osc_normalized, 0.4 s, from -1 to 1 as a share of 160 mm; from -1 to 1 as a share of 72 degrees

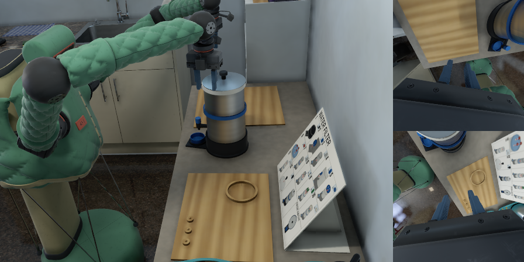R 709 -206 387, 0 0 -100, 97 -24 0, 44. L 705 275 343, 0 0 -100, -41 -91 0, 28. Base. Camera 832 -1430 984, -12 84 -53, 99 9 -8

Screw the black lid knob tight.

done
